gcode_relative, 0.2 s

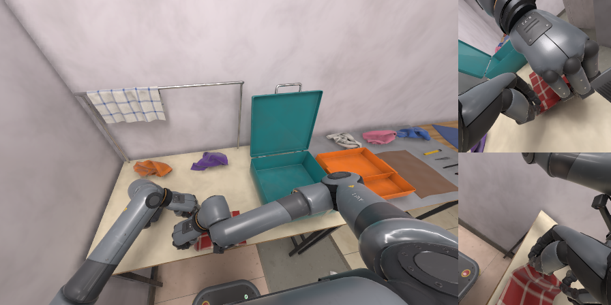R 306 101 71, 0 3 -100, -1 100 3, 0, tips 17 44 122, 24 53 123, 6 55 124, -13 50 121. L 407 97 72, 1 -2 -100, -2 100 -2, 0, tips 18 -43 121, 24 -55 124, 6 -55 123, -13 -53 121. Base. Head -10 45. Camera 130 -14 683, 70 -12 -71, -17 -98 0

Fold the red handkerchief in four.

T1 G91 G1 X0.1 Y-12.8 Z10.3 A0.6 B-0.2 C0.0 S0.0
T2 G91 G1 X0.8 Y-12.3 Z11.0 A0.9 B0.4 C0.0 S0.0
